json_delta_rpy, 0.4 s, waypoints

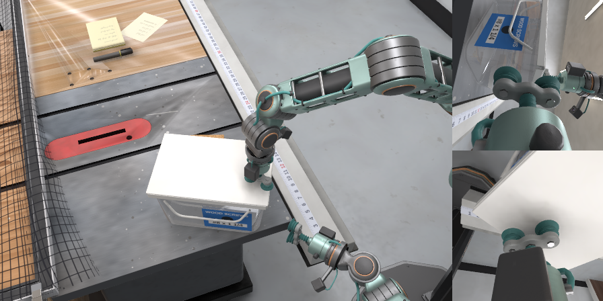R 562 -300 175, 0 0 -100, 61 -80 0, 0. L 536 -157 143, 58 -81 -5, -4 -10 99, 40. Camera 854 373 1148, -19 -62 -76, -94 33 -3

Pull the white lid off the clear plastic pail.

{"right": {"position": {"x": 4.1, "y": 22.9, "z": -0.2}, "rotation": {"roll": -0.4, "pitch": -0.1, "yaw": -9.4}}, "left": {"position": {"x": -16.1, "y": -91.3, "z": -31.1}, "rotation": {"roll": -11.8, "pitch": -1.2, "yaw": 13.8}}}
